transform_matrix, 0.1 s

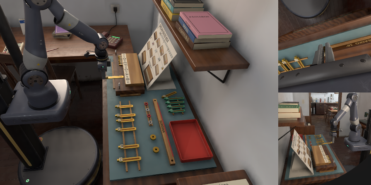R 382 120 123, -1 -1 -100, -1 100 -1, 7. Base. Camera 444 -788 830, 12 72 -68, 99 -13 4
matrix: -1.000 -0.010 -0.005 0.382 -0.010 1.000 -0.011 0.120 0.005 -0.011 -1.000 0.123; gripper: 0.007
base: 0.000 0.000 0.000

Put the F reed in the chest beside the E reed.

matrix: -1.000 -0.009 -0.006 0.379 -0.009 1.000 -0.003 0.173 0.006 -0.003 -1.000 0.112; gripper: 0.000
